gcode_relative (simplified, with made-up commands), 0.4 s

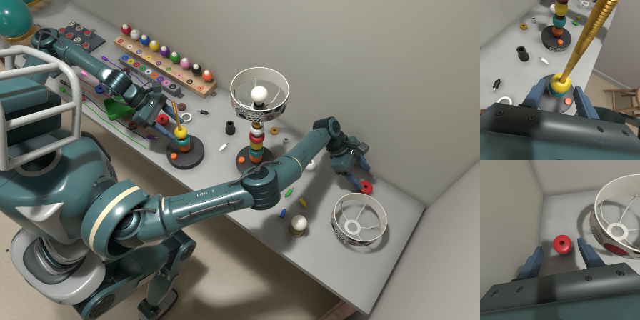R 608 -590 64, 11 -70 -71, -99 -16 1, 66. L 370 -52 135, 21 -68 -70, -95 -30 0, 54. Base. Camera -42 -616 1026, 42 32 -85, 60 -80 -1

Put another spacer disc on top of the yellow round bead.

T2 G91 G1 X12.3 Y66.5 Z7.5 A0.2 B-0.5 C-1.0 S54.5
